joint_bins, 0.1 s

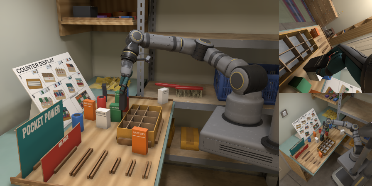R joints 39 74 97 85 -45 72 -71, 493 181 176, 20 8 -98, -37 93 0, 30, tips 13 10 105, 12 68 106, 6 37 55. Torso joints 512. Base. Camera 5 933 461, 46 -83 -32, -87 -48 1

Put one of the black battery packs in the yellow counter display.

140 129 128 134 129 128 125 49 128 128 128 128 128 128 128 128 127 128 128 128 128
